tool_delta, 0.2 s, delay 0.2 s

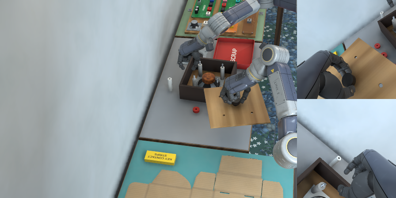R 46 1179 1464, -5 100 0, -99 -5 16, 15, tips 15 26 124, 15 68 126, 7 43 71, -10 41 63, -22 40 57. L 195 1097 1162, 0 100 0, 99 0 -17, 24, tips 15 -27 124, 23 -66 125, 7 -66 125, -11 -43 56, -22 -42 51. Base. Camera 1288, -7 67 74, 100 10 0

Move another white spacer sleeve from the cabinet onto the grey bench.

R473413481501499512501t500501500i500500500m500500503r500500502l501500501 L500500499500500500485t502479493i499512496m500510496r500500500l500500500 B500500500
